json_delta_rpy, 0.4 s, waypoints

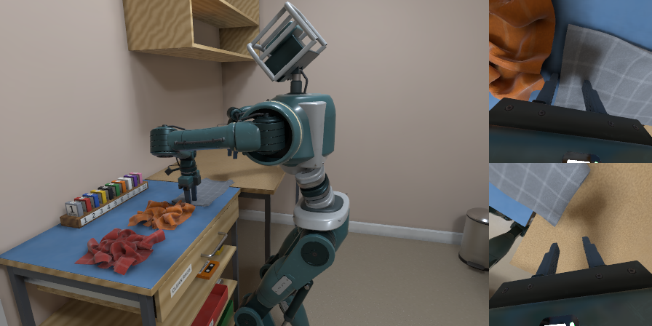R 426 -320 932, 8 0 -100, 83 -56 7, 44. L 459 20 813, 0 -4 -100, 12 -99 4, 46. Base. Camera -217 1005 1303, 38 -88 -27, -92 -39 -2

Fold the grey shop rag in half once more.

{"right": {"position": {"x": 0.5, "y": 0.3, "z": 0.0}, "rotation": {"roll": -0.1, "pitch": 0.2, "yaw": 0.0}}, "left": {"position": {"x": -0.1, "y": 0.4, "z": -3.1}, "rotation": {"roll": -0.4, "pitch": 0.1, "yaw": 0.0}, "grip": 0.37}, "base": {"forward": 0.1, "left": 0.2, "turn_left": 0.0}}
